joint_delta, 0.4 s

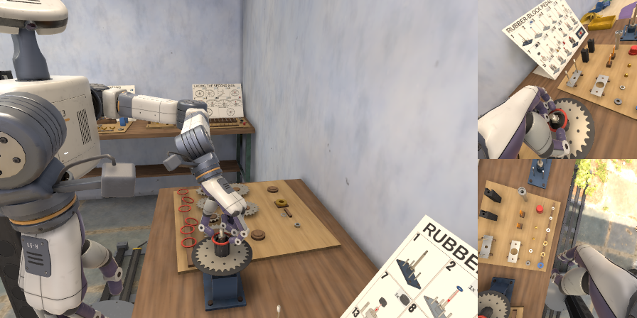R joints 112 85 -98 102 100 -99 120, 451 -430 240, 15 68 -72, -12 -71 -69, 30, tips 23 57 117, 21 102 126, 4 103 125, -12 104 121, -28 102 103. L joints 83 -1 -87 78 58 -64 67, 558 -202 136, -12 -19 -97, -93 37 4, 23, tips 17 -21 107, 16 -73 108, 6 -44 66, -10 -42 59, -22 -41 54. Torso joints 681. Base. Camera 640 -706 526, -8 93 -36, 100 9 0

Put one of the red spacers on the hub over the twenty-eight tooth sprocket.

R500500500500500500500499t500500500i500501499m500500500r500500500 L493503503497503508496485t500498499i500502499m500500500r500500500l501501501 B500500500
